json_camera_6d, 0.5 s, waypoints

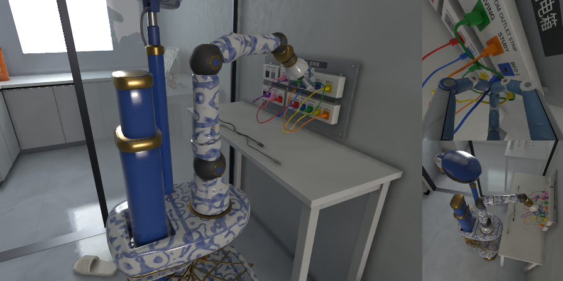R 400 -225 1074, 66 49 57, 69 -11 -71, 8, tips 0 -14 131, 4 2 130, -12 11 133. Base. Camera 443, -1 -92 -39
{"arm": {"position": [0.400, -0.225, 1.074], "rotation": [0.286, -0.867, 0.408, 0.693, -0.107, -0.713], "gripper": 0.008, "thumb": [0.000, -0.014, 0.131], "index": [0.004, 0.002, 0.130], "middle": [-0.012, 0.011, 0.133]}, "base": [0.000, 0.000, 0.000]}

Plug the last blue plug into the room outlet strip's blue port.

{"arm": {"position": [0.406, -0.219, 1.080], "rotation": [0.370, -0.834, 0.410, 0.670, -0.066, -0.739], "gripper": 0.000, "thumb": [0.000, -0.010, 0.129], "index": [0.004, 0.002, 0.129], "middle": [-0.009, 0.003, 0.130]}, "base": [0.000, 0.000, 0.001]}
